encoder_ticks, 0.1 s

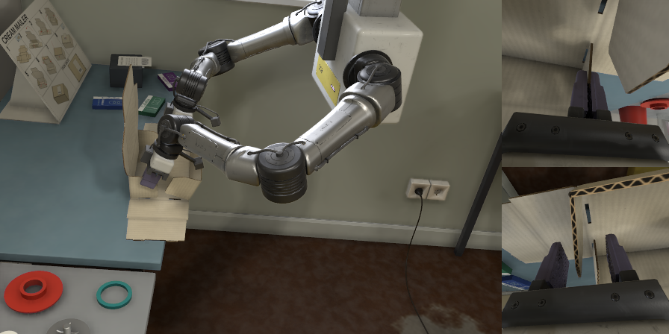R joints 59 18 -71 100 46 -99 77, 520 -22 56, 27 -3 -96, 9 100 0, 50. L joints 74 42 -87 98 57 -70 57, 599 204 60, 40 -3 -92, 8 100 0, 2. Torso joints 266. Base. Camera 642 1431 965, -20 -80 -57, -98 18 10
2724,2250,1239,3189,2575,917,2920,50,2888,2525,1054,3166,2697,1251,2696,2,266,0,0,2048

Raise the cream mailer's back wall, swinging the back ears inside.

2721,2251,1242,3192,2582,915,2921,50,2883,2525,1052,3168,2693,1256,2695,4,265,0,0,2048
